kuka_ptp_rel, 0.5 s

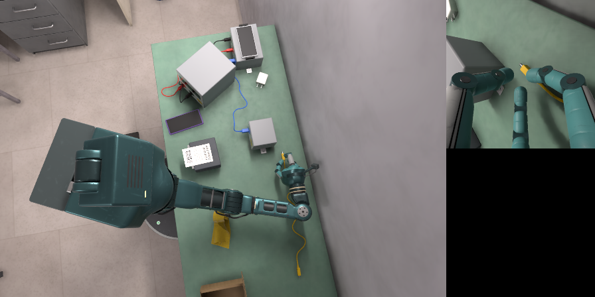R joints -8 32 65 87 -105 96, 468 261 47, -27 66 -70, 27 -65 -71, 20, tips 0 -19 150, 15 9 150, -16 9 150. Torso joints 598. Base. Camera 270 6 1253, -5 19 -98, 96 27 0

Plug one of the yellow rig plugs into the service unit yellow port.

PTP_REL {A1 -1.63, A2 0.17, A3 -4.16, A4 -1.28, A5 1.01, A6 -3.98}
GRIP(29.5)
SET_thumb({thumb_x 0.0, thumb_y -2.6, thumb_z 1.2})
SET_index({index_x 2.8, index_y 2.0, index_z 0.8})
SET_middle({middle_x -2.4, middle_y 1.3, middle_z 0.8})
